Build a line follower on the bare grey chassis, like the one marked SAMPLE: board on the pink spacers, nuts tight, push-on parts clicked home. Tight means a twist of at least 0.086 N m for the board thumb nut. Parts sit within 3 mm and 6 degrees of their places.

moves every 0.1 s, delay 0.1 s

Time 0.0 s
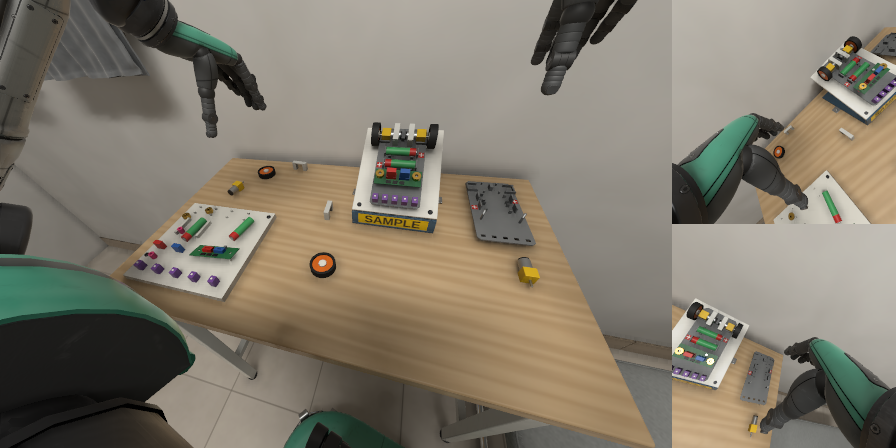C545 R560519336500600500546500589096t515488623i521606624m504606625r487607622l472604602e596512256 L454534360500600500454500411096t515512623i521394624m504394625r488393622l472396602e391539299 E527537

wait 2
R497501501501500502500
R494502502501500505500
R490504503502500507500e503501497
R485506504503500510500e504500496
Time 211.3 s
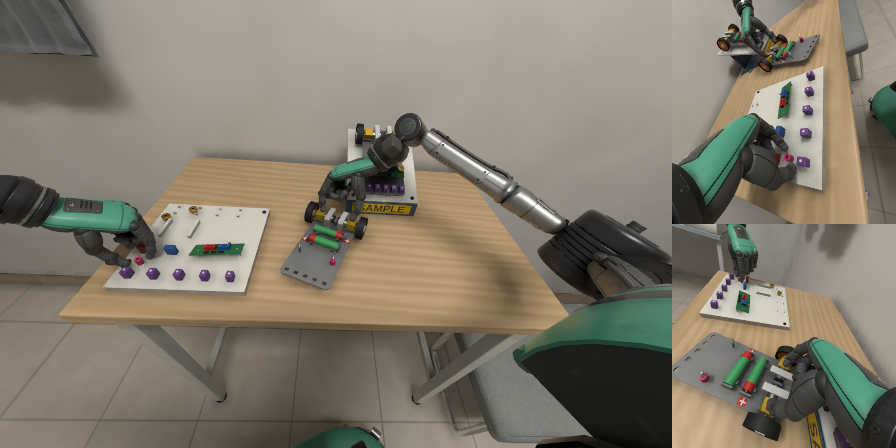C543 R507585359488594469407500536037t516511624i515582625m506543575r490540566l479539559e593555308 L415590324501600500415501447011t515472624i515435626m506457574r490460566l479461560e383549232 E476534

Lt500496500i501506500
Lt500497500i500506500
Lt500497500i500506500
Ri499500501 Lt500496500i501506500
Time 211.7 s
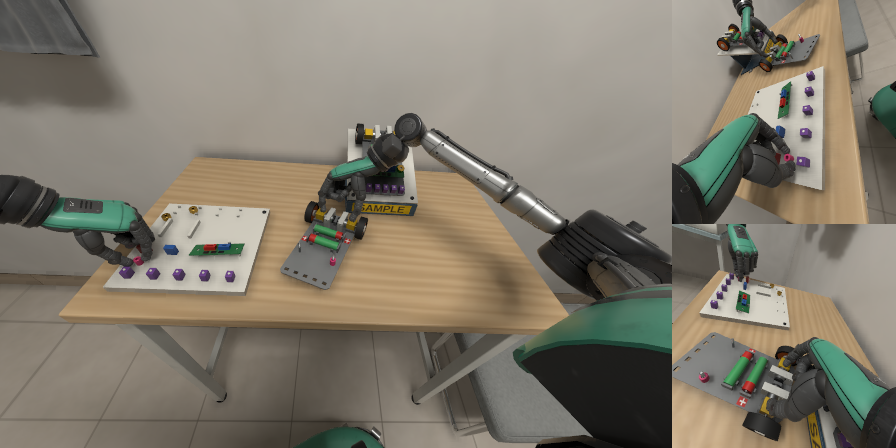C543 R507585359488594469407500536037t516511624i515582625m506543575r490540566l479539559e593555308 L415590324501600500415501447003t515467624i516442626m506457574r490460566l479461560e383549232 E476534

Lt500497499i501504498
Lt500495498i501506497m500500497r500500498l500499498
Ri500501500 Lr500500497l501500497
Lt501492498i501507498m500500497l501500497
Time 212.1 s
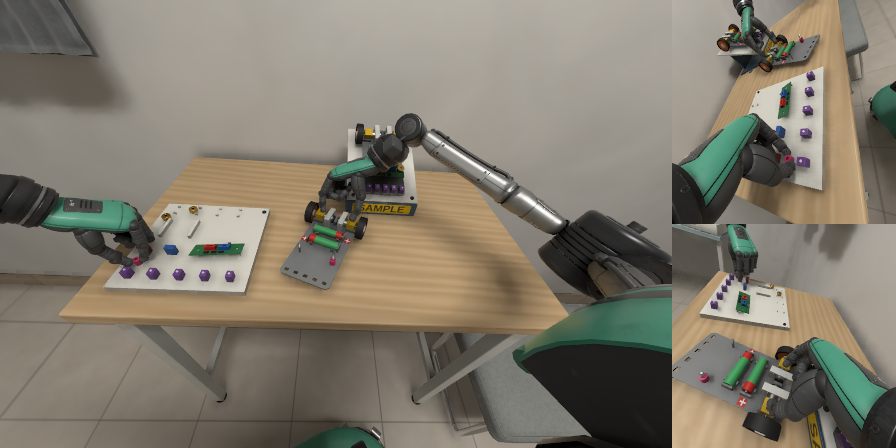C543 R507585359487594470407499536037t516511624i515582626m506543575r490540566l479539559e593555308 L415590324501600500415501447002t515467624i516445626m506456574r490460565l479461559e383549232 E476534

Lm500500497r500500497l501500498
Lm500500497r500500497l500499498
Rt496503500 L500499502
L501486502i501508498m500500497r499499498l500499498
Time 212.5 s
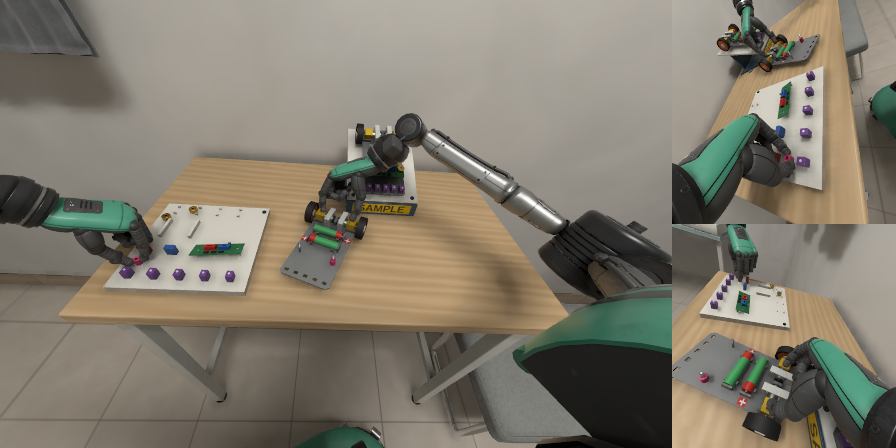C543 R507585359487594470407499536037t516511624i515582626m506543575r490540566l479539559e593555308 L415590324501600500415501447001t515466624i516444626m506456569r491460562l479461556e383549232 E476534

L504471502
Ri500501499 L518464504500496500500
L534467507500492500500e500487508
L547480509500488500500
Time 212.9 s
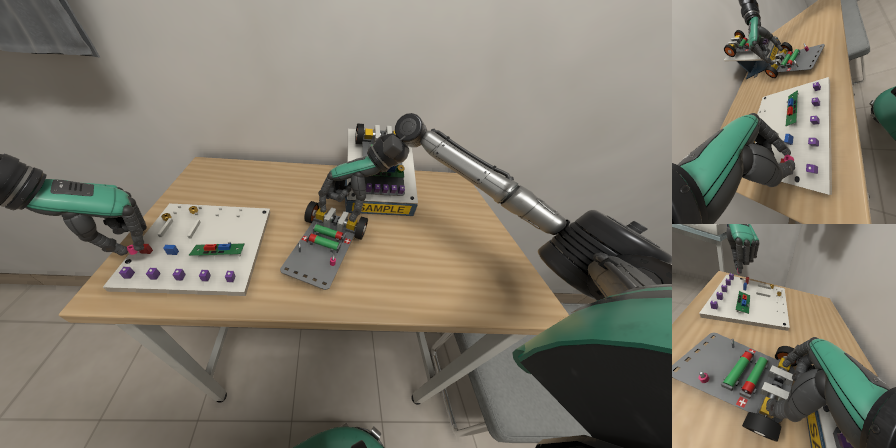C543 R507585359488594470407499536037t516511624i515582626m506543575r490540566l479539559e593555308 L418580324500600501417501445001t515466624i516445626m506456567r490459560l479460554e383546233 E476534

Ri500501500 L553492510499486500500
L557500510499486500500
L558500511500486500500
L558501510501486500500e513497526
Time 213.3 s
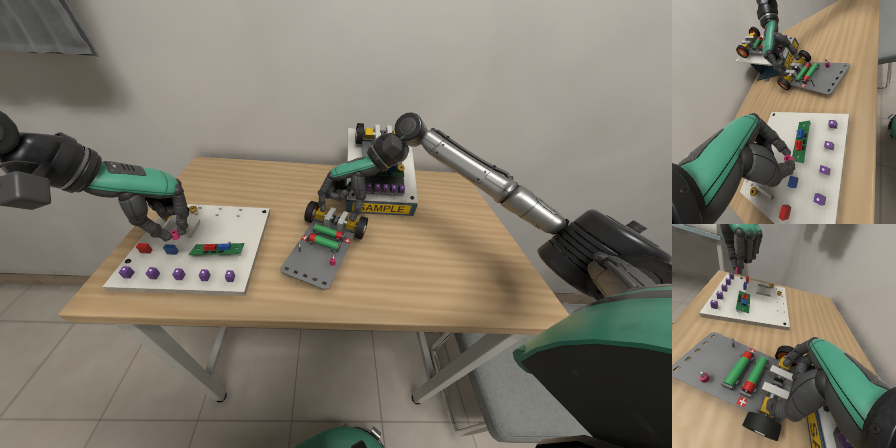C543 R507585359488594469407500536037t516511624i515583625m506543575r490540566l479539559e593555308 L439574328500600500428500430001t515466624i516445626m506456567r490459560l479460554e385544239 E476534

L557501510501486500500e516495528
L557500510500486499500
L557500510500486499500
Ri500500501 L557503510500486500500
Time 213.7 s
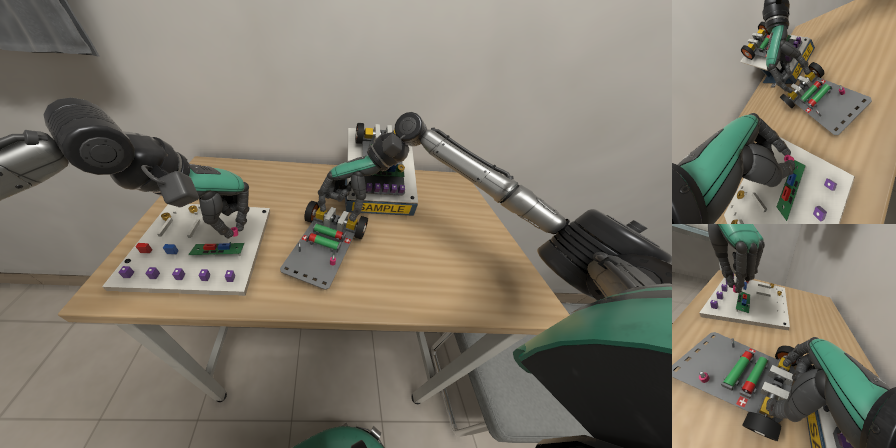C543 R507585359488594469407500536037t516511624i515583625m506543575r490540566l479539559e593555308 L460574331500600501442500419001t515466624i516445626m506456567r490459560l479460554e392542251 E476534

Ri500499501 L555505510500487500500
L542513508500490500500
L527521505501493500500e518505514
L512517503501496500500
